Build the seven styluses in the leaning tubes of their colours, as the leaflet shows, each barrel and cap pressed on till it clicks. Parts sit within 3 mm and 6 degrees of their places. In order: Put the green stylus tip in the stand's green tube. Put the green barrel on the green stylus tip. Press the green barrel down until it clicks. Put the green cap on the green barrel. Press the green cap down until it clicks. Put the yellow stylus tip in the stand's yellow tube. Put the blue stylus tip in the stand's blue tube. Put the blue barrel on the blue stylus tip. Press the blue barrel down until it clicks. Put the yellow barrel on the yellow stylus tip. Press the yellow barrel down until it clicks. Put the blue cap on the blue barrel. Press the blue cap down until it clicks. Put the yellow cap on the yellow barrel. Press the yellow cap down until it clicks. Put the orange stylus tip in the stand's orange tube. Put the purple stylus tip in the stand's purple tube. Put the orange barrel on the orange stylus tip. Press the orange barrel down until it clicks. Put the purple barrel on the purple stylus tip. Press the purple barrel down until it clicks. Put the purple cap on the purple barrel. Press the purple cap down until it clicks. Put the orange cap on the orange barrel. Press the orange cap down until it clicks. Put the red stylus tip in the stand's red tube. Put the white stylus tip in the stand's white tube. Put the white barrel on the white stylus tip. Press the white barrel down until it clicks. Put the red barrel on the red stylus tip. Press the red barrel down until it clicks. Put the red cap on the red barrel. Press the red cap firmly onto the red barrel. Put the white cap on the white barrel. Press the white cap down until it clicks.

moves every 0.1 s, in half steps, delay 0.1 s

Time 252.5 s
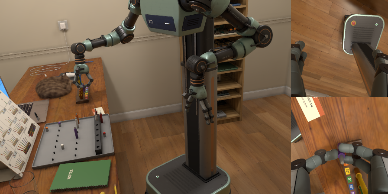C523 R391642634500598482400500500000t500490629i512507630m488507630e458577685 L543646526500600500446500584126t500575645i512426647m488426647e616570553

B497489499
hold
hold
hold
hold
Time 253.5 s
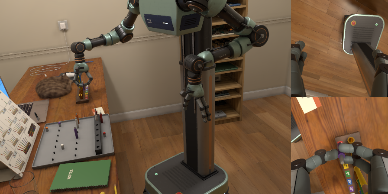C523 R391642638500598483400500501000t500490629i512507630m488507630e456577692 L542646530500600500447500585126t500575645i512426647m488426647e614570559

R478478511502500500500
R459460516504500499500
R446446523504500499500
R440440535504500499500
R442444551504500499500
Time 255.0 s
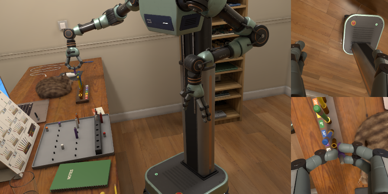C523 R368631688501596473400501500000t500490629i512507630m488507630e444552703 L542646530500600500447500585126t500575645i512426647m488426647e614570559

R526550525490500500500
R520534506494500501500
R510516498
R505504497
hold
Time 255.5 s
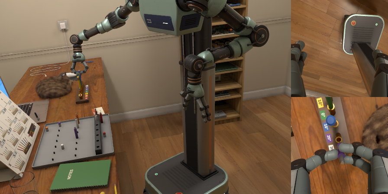C523 R373641693500594466400500500000t500490629i512507630m488507630e446557702 L542646530500600500447500585126t500575645i512426647m488426647e614570558

R502498500
hold
R501504498
R503510493502500500500
R504516491504498499500
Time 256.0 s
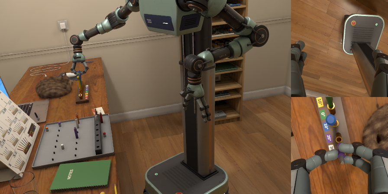C523 R373642693500594467400500500000t500490629i512507630m488507630e446557701 L542646530500600500447500585126t500575645i512426647m488426647e614570559

R504520489504498499500
R503526487
R503528487
R503530487
R504528489
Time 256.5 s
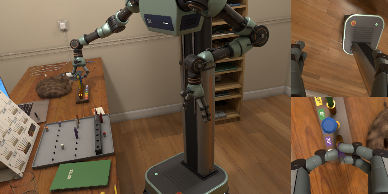C523 R374649690501595468400501499000t500490629i512507630m488507630e446563697 L542646530500600500447500585126t500575645i512426647m488426647e614570559

R504526489
R502520491t500504498
R501510496t500501499i500500499m500500499
Rt500496500i500505500m500505500
R501500498t500493502i500509501m500509501
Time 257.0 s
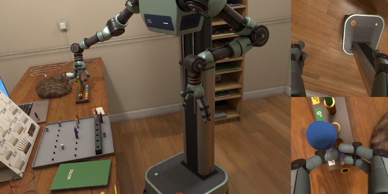C523 R374654688501595468400501499000t500490628i512507630m488507630e445567693 L542646530500600500447500585126t500575645i512426647m488426647e614570559

Rt500493502i500509501m500509501
Rt500495501i500507501
Rt500498500i500503500
Rm500501500
hold
Rm500499500
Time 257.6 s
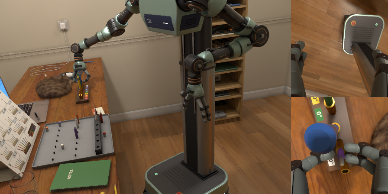C523 R374654688501595469400501499017t500483630i512516630m488517631e445567693 L542646530500600500447500585126t500575645i512426647m488426647e614570559

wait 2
R501482504
R500462510
R500434518502500500500
R496414519
R488408501501500498500
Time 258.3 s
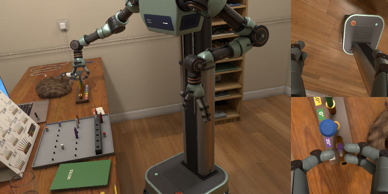C523 R374647691501595469400501499016t500483630i512516630m488516631e446562698 L542646530500600500447500585126t500575645i512426647m488426647e614570559

R478410478503500497500
R475428446505500497500
R477446419505498497500
R483466401505498497500
R489480394505500497500
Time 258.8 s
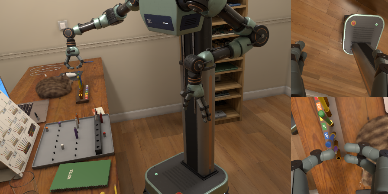C523 R368627682504596473400503499016t500483630i512516630m488516631e443552702 L542646530500600500447500585126t500575645i512426647m488426647e614570559

R495492390505500497500
R501498391506500499500
R507504391506500499500
R511508391508498498500
R513510392508498498500
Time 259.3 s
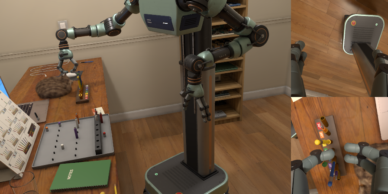C523 R367625653506597478400506499016t500483630i512516630m488516631e440567688 L542646530500600500447500585126t500575645i512426647m488426647e614570559

R515512392506500501500
R518514393506500501500
R522516394508500500500
R525518396509500502500
R528520395507500503500
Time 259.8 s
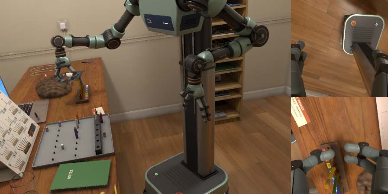C523 R371629624507599485400507499016t500483630i512516630m488516631e439581665 L542646530500600500447500585126t500575645i512426647m488426647e614570559

R531520396507498503500
R532520402509498502500
R534520401507500504500
R539524402507500504500
R541524404507500504500
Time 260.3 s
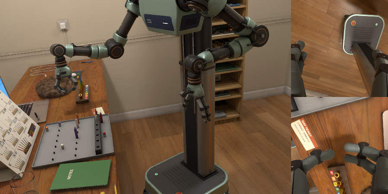C523 R379635596504600492400504499016t500483630i512516630m488516631e445589638 L542646530500600500447500585126t500575645i512426647m488426647e614570559

R543522405507500504500
R549526410507500504500
R549526421
R539524446503500503500
R526520469
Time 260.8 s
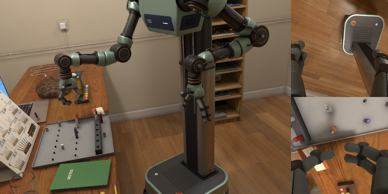C523 R391642572501600499400501499016t500483630i512516630m488516631e456590617 L542646529500600500447500585126t500575645i512426647m488426647e614570559

R513512487
R506502499500500500500
hold
R500498502
hold
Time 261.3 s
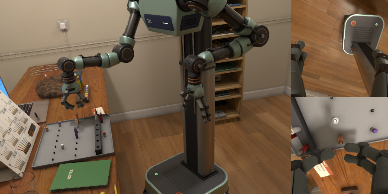C523 R394645567500600500400500499016t500483630i512516630m488516631e459590613 L542646529500600500447500585126t500575645i512426647m488426647e614570559

R500500502
R502508501
R502520501
R500532502
R500540502
R500542500
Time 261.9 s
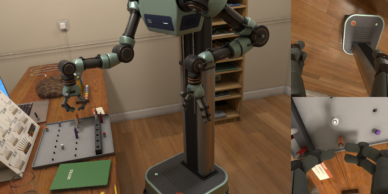C523 R394650567500600500400500499016t500483630i512516630m488516631e459590613 L542646529500600500447500585126t500575645i512426647m488426647e614570559

R502544501
R502536501
R500526502
R500512502
hold
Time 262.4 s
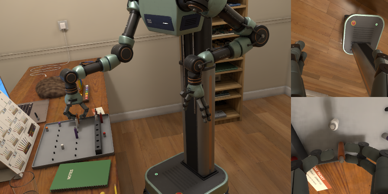C523 R394660567500600500400500499016t500483630i512516630m488516631e458590613 L542646529500600500447500585126t500575645i512426647m488426647e614570559

hold
Rt500504500i500496500m500496500
Rt500505500i500495500m500495500
Rt500505500m500495500
Rt500504500i500495500m500495500
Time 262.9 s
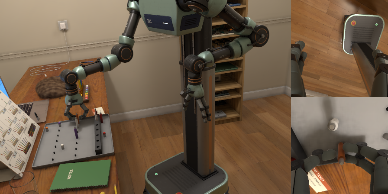C523 R394661567500600500400500499009t500486630i512513631m488512631e458590614 L542646529500600500447500585126t500575645i512426647m488426647e614570559

Rt500503500i500495500m500495500
Rt500503500i500495500m500495500
Rt500499500i500498500m500495500
Rt500501498i500499499m500499499
Rt500503497i500498498m500499498
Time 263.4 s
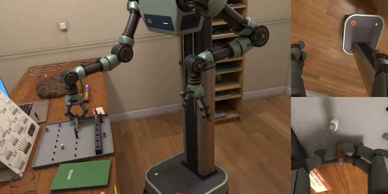C523 R394661567500600500400500499002t500488630i512509631m488507631e458590614 L542646529500600500447500585126t500575645i512426647m488426647e614570559

Rt500505497
Ri500497499m500498499
hold
Ri500497499
Rm500497498
Ri500496498
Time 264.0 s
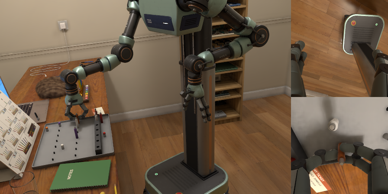C523 R394661567500600500400500499001t500490629i512508630m488507630e458590614 L542646529500600500447500585126t500575645i512426647m488426647e614570559

Rt500504498
hold
R500498502
Rm500497499
hold
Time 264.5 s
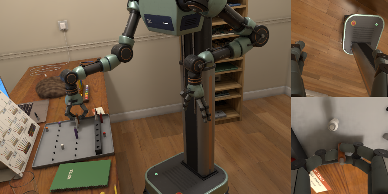C523 R394661567500600500400500499000t500490629i512508630m488506630e458590614 L542646529500600500447500585126t500575645i512426647m488426647e614570559

hold
R500484502
R499468506
R500458518502498501500
R499458537504496501500
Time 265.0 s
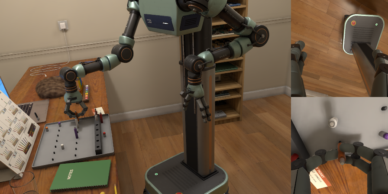C523 R394656568500600500400500498000t500490629i512508630m488505630e458590614 L542646529500600500447500585126t500575645i512426647m488426647e614570559

R494462561506494501500
R489468583509492502500
R488476595511490502500
R489482599511490502500
R488486597511490502500
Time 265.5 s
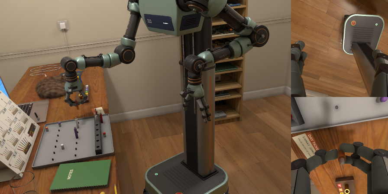C523 R391648588498600507400498491000t500490629i512508630m488505630e460594624 L542646530500600500447500585126t500575645i512426647m488426647e614570559

R488490597511492502500
R491494591511492502500
R491498584511492502500
R492500563
R495502540504498501500
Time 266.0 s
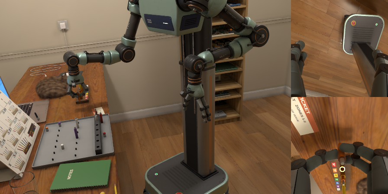C523 R388647612495599516401498484000t500490629i512508630m488505630e459597642 L542646530500600500447500585126t500575645i512426647m488426647e614570559

R498500519
R499498506
hold
hold
B500501500
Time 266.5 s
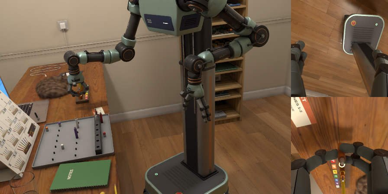C523 R388647616495598517401498483000t500490629i512508630m488505630e459596646 L542646530500600500447500585126t500575645i512426647m488426647e614570559

B503509503
B508523509
B512536513
B513539514
B511533512
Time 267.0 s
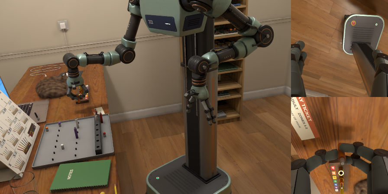C523 R390647601495598516402498480000t500490629i512508630m488505630e460596636 L546646519500600500444500583126t500575645i512426647m488426647e617570551

B506518506
hold
hold
hold
hold
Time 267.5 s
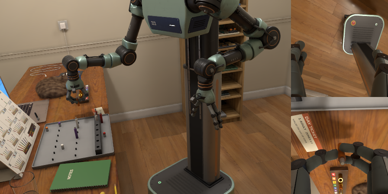C523 R391647593494598517402498479000t500490629i512508630m488505630e461596625 L549645513500600500443500582126t500575645i512426647m488426647e620570545

hold
hold
hold
hold
hold
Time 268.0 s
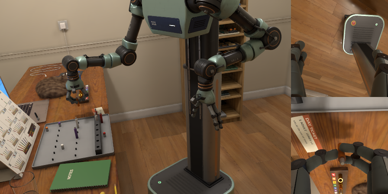C523 R392647591494598517402498479000t500490629i512508630m488505630e461596625 L550646512500600500443500582126t500575645i512426647m488426647e620570544

R497494515
R497490531502498501500
R493484555506494501500
R488478579508492500500
R485472592511492502500
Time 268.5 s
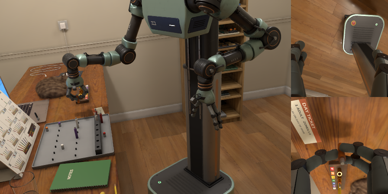C523 R390645600493598520403498476000t500490629i512508630m488505630e460596631 L550646512500600500443500582126t500575645i512426647m488426647e620570544

R485472594511492502500
R485472594511490502500
R484470596513490501500
R486474590513492501500
R487478583510492500500
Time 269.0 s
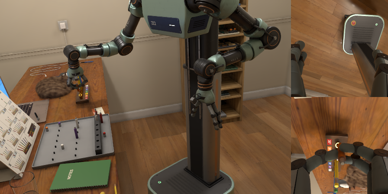C523 R385637626489595529405499468000t500490629i512508630m488505630e456588653 L550646512500600500443500582126t500575645i512426647m488426647e620570544

R489486564506494501500
R492492543504498501500
R499496521
hold
hold
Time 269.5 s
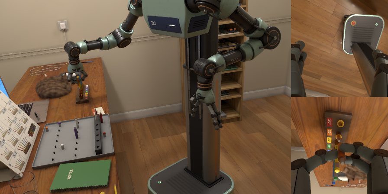C523 R383635639488594533407501464000t500490629i512508630m488505630e454579666 L550646512500600500443500582126t500575645i512426647m488426647e620570544

hold
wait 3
R501498498
hold
hold
hold
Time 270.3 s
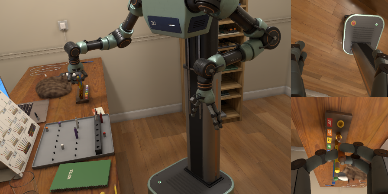C523 R383635639488594533406501465000t500490629i512508630m488505630e454579665 L550646512500600500443500582126t500575645i512426647m488426647e620570544

R500504502500500498500
R501512506
R502518508500500498500
R502518508
R499516506
R499512506
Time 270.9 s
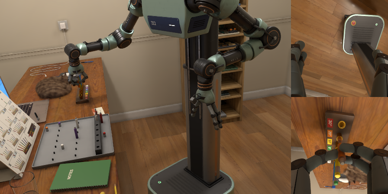C523 R383639640490594533406502465000t500490629i512508630m488505630e455580665 L550646512500600500443500582126t500575645i512426647m488426647e620570544

R501510504
R501508504
hold
hold
hold
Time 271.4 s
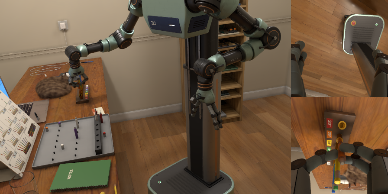C523 R383641641490594533407502464000t500490629i512508630m488505630e455581665 L550646512500600500443500582126t500575645i512426647m488426647e620570544

R500506502
R501512504
R501512504t500500499i500500499m500502500
R501512506t500493502i500507500m500510501
R499512506500502498500t500489501i500511500m500514501
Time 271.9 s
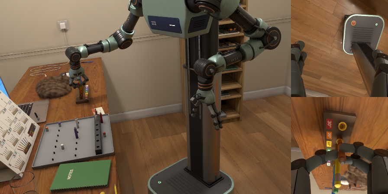C523 R383643642490594533407502464000t500490628i512509630m488506629e456581664 L550646512500600500443500582126t500575645i512426647m488426647e620570544

R499516506t500488502i500511501m500515502
R497520505501500496500t500493501i500508501
R497526507501500496500t500497500m500504500
R496530507501502498500i500501500
R496532509
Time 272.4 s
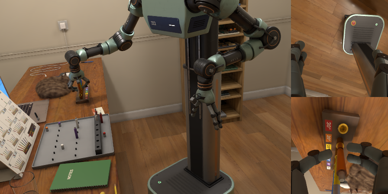C523 R382649644493594533406505466025t500479630i512520630m488520631e456583661 L550646512500600500443500582126t500575645i512426647m488426647e620570544

R498532511
R498526511500500500500
R500520508
R500518508
R502520510
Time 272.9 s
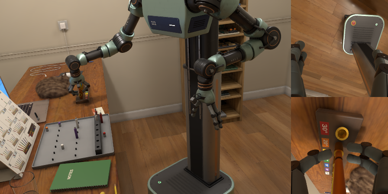C523 R381656646493594534406506466025t500478629i512520630m488520630e455585658 L550646512500600500443500582126t500575645i512426647m488426647e620570544

R501522512
R501522512
R503520512
R503522514
hold
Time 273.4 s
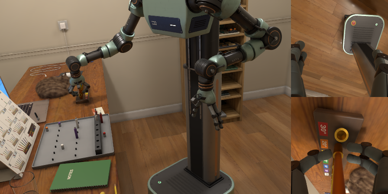C523 R381657646493594534406505466025t500478629i512520630m488520630e455585657 L550646512500600500443499582126t500575645i512426647m488426647e620570544

hold
R504512509
R506504507
R503496503
R504488499
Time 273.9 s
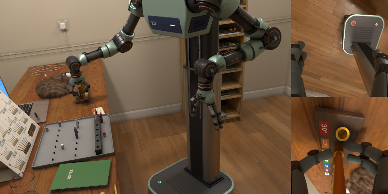C523 R381657647493594534406506466025t500478629i512520630m488520630e456585658 L550646512500600500443500582126t500575645i512426647m488426647e620570544

R504474493
R505458485
R505434476
R507414470
R508408465
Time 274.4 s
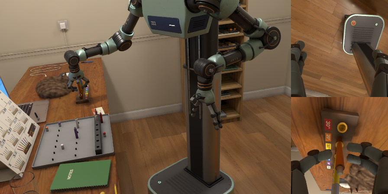C523 R382646643493594534406506466025t500479629i512520630m488520630e455583661 L550646512500600500443500582126t500575645i512426647m488426647e620570544

R507416459498498499500t500504500i500496500m500496500
R506440439495496497500t500502500i500499500m500499500
R509464416493494496500t500504498i500498499m500498499
R511484399490492494500t500499500i500499500m500500501
R512498392490490494500t500501499i500498499m500498499
